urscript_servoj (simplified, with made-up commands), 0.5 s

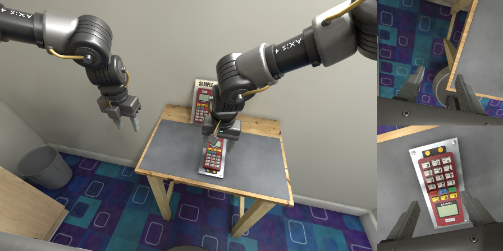R joints 118 -4 -131 100 -44 20 -164, 488 -27 59, 0 0 -100, 6 100 0, 70. L joints 121 36 -126 116 -65 16 -19, 482 282 110, 0 0 -100, -6 -100 0, 52. Torso joints 607. Base. Camera 128 14 540, 67 11 -73, 17 -99 0
right: servoj([2.0548, -0.0772, -2.2853, 1.7522, -0.7630, 0.3516, -2.8597])
right: rq_move(93)
left: servoj([2.1179, 0.6325, -2.2025, 2.0164, -1.1292, 0.2737, -0.3242])
left: rq_move(135)
set_torso([0.607])
set_base([0.000, 0.000, 0.0000])

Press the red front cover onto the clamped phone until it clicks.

right: servoj([2.2135, 0.1421, -2.3185, 1.9856, -0.7615, 0.3567, -2.9124])
left: servoj([2.1132, 0.6316, -2.2037, 2.0164, -1.1269, 0.2686, -0.3234])
set_torso([0.609])
set_base([0.000, 0.000, 0.0002])
